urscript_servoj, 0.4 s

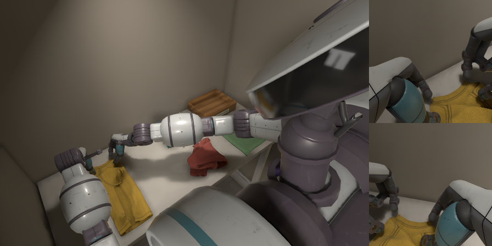R joints 63 22 -72 83 24 -46 83, 778 114 827, 5 50 -87, 100 -7 2, 20, tips 21 30 153, 23 86 155, 9 54 93. L joints 36 14 -7 88 20 -70 7, 783 226 829, 1 -14 -99, -100 5 -1, 20, tips 21 -29 153, 22 -86 155, 8 -54 93. Torso joints 539. Base. Camera 1 269 1701, 58 -45 -68, -62 -78 -2
servoj([1.0921, 0.3753, -1.2535, 1.4430, 0.4260, -0.8003, 1.4453]) # right
rq_move(212) # right
set_thumb([0.021, 0.030, 0.153]) # right
set_index([0.023, 0.086, 0.155]) # right
set_middle([0.009, 0.054, 0.093]) # right
servoj([0.6266, 0.2423, -0.1191, 1.5394, 0.3571, -1.2297, 0.1140]) # left
rq_move(211) # left
set_thumb([0.021, -0.029, 0.153]) # left
set_index([0.022, -0.086, 0.155]) # left
set_middle([0.008, -0.054, 0.093]) # left
set_torso([0.539])
set_base([0.000, 0.000, 0.0000])

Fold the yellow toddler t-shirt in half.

servoj([1.0889, 0.3743, -1.2535, 1.4403, 0.4217, -0.7970, 1.4461]) # right
set_middle([0.008, 0.054, 0.093]) # right
servoj([0.6194, 0.2404, -0.1196, 1.5412, 0.3520, -1.2193, 0.1155]) # left
set_index([0.022, -0.085, 0.155]) # left
set_middle([0.008, -0.054, 0.094]) # left
set_base([0.000, 0.000, -0.0001])
